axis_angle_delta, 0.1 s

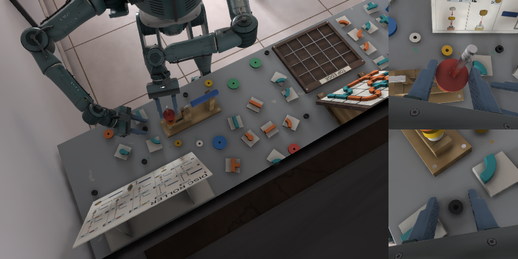R 500 -217 31, 12 69 -72, 99 -17 0, 42. L 509 -104 130, 70 -2 -71, -1 -100 1, 45. Base. Camera 897 -70 981, -34 5 -94, 21 98 -2

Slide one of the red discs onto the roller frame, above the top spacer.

right position: 0.0 0.0 -0.7; rotation: -0.07 -0.94 -0.34 0.1
left position: -0.1 0.0 -2.5; rotation: -0.94 0.03 0.33 0.1; gripper: 3.4
base: 0.0 0.0 0.0
